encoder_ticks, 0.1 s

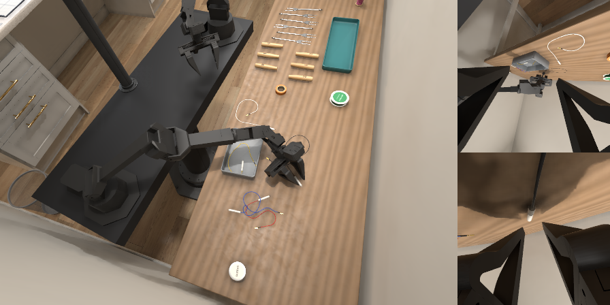R joints 39 59 45 -58 59 85, 664 -170 27, 76 -32 -57, 38 92 0, 26. L joints 80 -5 118 -54 36 74, 228 60 165, 57 -52 -64, 68 74 0, 66. Camera 653 -506 818, -28 38 -88, 90 42 -11
2493,2716,2561,1392,2719,3018,26,2961,1990,3396,1436,2454,2890,66

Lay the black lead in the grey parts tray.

2489,2726,2561,1386,2709,3028,26,2961,1990,3396,1436,2454,2890,66
